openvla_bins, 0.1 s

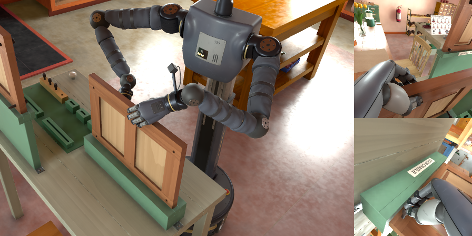R -283 38 1583, -70 64 -32, 71 68 -19, 0, tips 17 45 124, 25 52 126, 6 51 125, -10 43 57, -22 41 52. L -142 -23 1261, -56 16 81, 75 -32 58, 18, tips 17 -31 124, 22 -64 126, 4 -63 125, -13 -62 121, -27 -60 108. Base. Camera 1194, 10 -76 -65

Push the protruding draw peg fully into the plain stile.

125 129 127 128 128 128 0 128 128 128 128 128 128 128 128 128 128 127 129 128 128 129 128 127 128 128 128 128 9 128 128 128 128 128 128 128 128 128 128 128 128 128 128 128 128 128 128
